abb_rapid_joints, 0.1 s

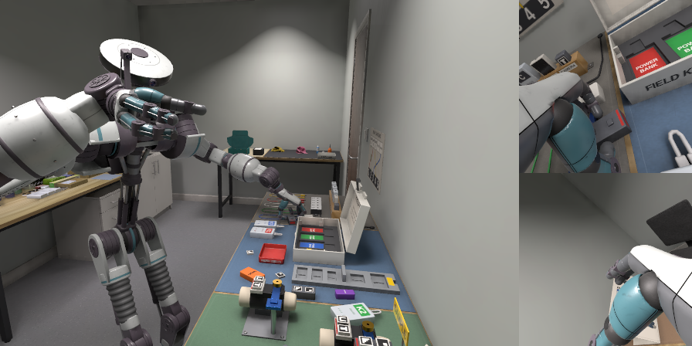R joints 73 65 -29 136 -150 85 -33, 669 -310 594, 87 46 -18, 44 -89 -13, 119, tips 21 -14 152, 30 130 154, 6 130 155. L joints 134 132 -136 122 32 -54 52, 318 669 12, -1 0 -100, -77 -64 0, 28, tips 24 -25 133, 24 -92 135, 9 -54 92. Torso joints 523. Base. Camera 1140 -712 626, -58 78 -22, 80 60 0
T_ROB_R: MoveAbsJ [72.5,65.1,-28.6,135.5,-150.0,84.8,-33.1], vmax, fine, tool0;
T_ROB_R: g_MoveTo 119.0;
T_ROB_R: Set_thumb [21.4,-13.6,151.9];
T_ROB_R: Set_index [29.9,129.6,153.6];
T_ROB_R: Set_middle [5.8,130.2,154.5];
T_ROB_L: MoveAbsJ [134.1,131.8,-136.5,122.4,32.0,-53.8,52.0], vmax, fine, tool0;
T_ROB_L: g_MoveTo 28.1;
T_ROB_L: Set_thumb [24.4,-24.6,133.3];
T_ROB_L: Set_index [24.5,-91.9,135.0];
T_ROB_L: Set_middle [8.8,-54.2,92.4];
Set_torso [522.8];
Set_base [0.0,0.0,0.0];

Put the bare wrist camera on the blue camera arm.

T_ROB_R: Set_thumb [21.2,-13.5,151.9];
T_ROB_R: Set_index [30.0,129.5,153.6];
T_ROB_R: Set_middle [5.7,130.2,154.5];
T_ROB_L: MoveAbsJ [134.1,131.9,-136.4,122.5,31.9,-53.8,52.0], vmax, fine, tool0;
T_ROB_L: g_MoveTo 26.1;
T_ROB_L: Set_thumb [24.4,-26.6,133.3];
T_ROB_L: Set_index [24.5,-89.9,135.0];
T_ROB_L: Set_middle [8.8,-54.0,92.2];
Set_base [-0.2,0.1,0.0];
